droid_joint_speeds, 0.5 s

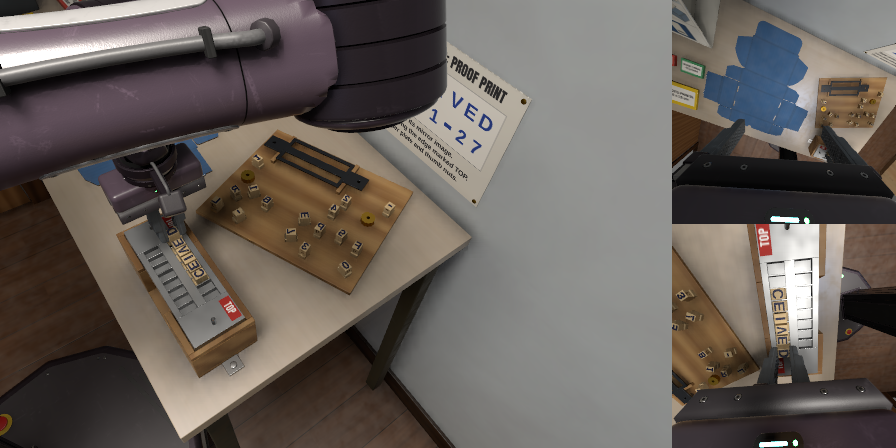R joints 96 31 -119 126 -66 -11 -77, 319 -108 99, 0 0 -100, -98 21 0, 15. L joints 135 13 -134 72 -76 50 143, 571 154 396, 0 0 -100, 9 -100 0, 110. Torso joints 785. Base. Camera 145 -501 635, 51 34 -79, 64 -76 8

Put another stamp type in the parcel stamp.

[-0.05, 0.00, -0.03, -0.04, 0.04, -0.05, -0.04, 1.00, 0.00, 0.00, 0.00, 0.00, 0.00, 0.00, 0.00, 0.00, 0.000, 0.000, 0.000, 0.000]
